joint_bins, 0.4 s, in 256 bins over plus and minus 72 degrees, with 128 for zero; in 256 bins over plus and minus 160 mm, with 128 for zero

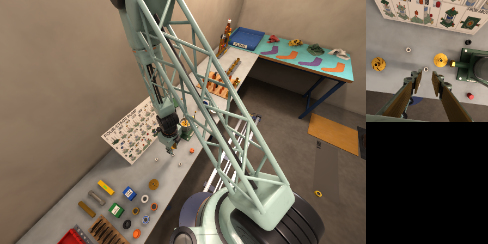R joints -34 54 140 2 -14 -23, 430 264 912, 0 -1 -100, 82 -58 1, 37. Torso joints 342. Base. Head -2 55. Camera 52 208 1761, 58 -2 -82, -4 -100 0

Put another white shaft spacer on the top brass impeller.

127 136 126 128 122 128 53 128 128 128 128 128 128
